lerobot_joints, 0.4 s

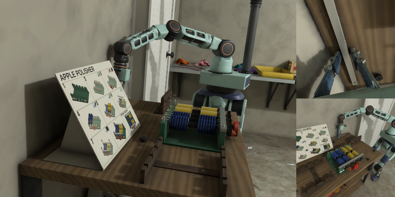R joints 48 73 42 49 -42 61 -29, 643 -365 26, 15 -2 -99, -22 97 -6, 32. Torso joints 365. Base. Camera 1817 385 400, -88 -42 -23, -45 89 7
{"j1.pos": 47.9, "j2.pos": 73.2, "j3.pos": 41.9, "j4.pos": 48.8, "j5.pos": -41.8, "j6.pos": 61.2, "j7.pos": -29.2, "grip.pos": 23, "t1.pos": 365.4, "forward.pos": 0.0, "left.pos": 0.0, "turn_left.pos": 0.0}

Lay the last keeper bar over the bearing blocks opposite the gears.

{"j1.pos": 47.9, "j2.pos": 73.2, "j3.pos": 41.9, "j4.pos": 48.6, "j5.pos": -41.8, "j6.pos": 61.4, "j7.pos": -29.3, "grip.pos": 8, "t1.pos": 365.4, "forward.pos": -0.1, "left.pos": 0.2, "turn_left.pos": 0.0}
